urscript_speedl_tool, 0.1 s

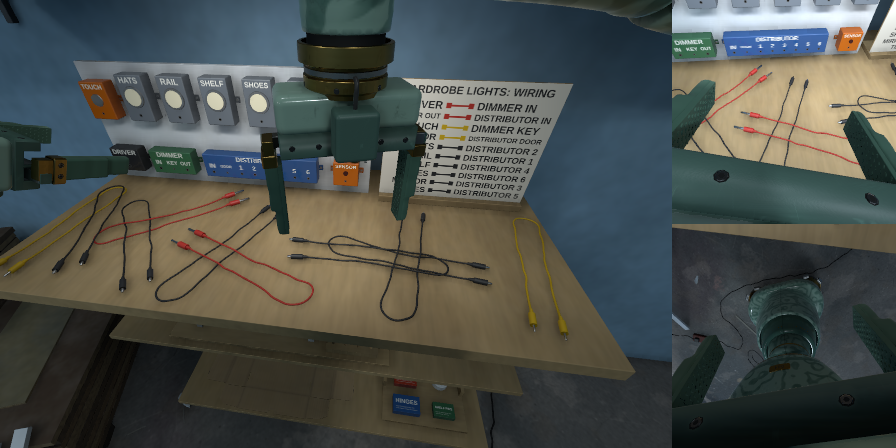R 7 180 250, 0 100 0, 98 0 19, 110. L -313 154 343, 24 41 88, 92 18 -34, 110. Base. Head -11 38. Camera 478, 0 62 79, 100 0 0

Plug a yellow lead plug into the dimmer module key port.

speedl(in_tool([0.000, 0.000, 0.000, 0.00, 0.00, 0.00]), a=5) # right
rq_move(0) # right
speedl(in_tool([-0.200, -0.081, 0.021, 0.29, -0.87, -0.76]), a=5) # left
rq_move(0) # left
set_base([0.000, 0.000, 0.00])
set_head([0.00, 0.00])
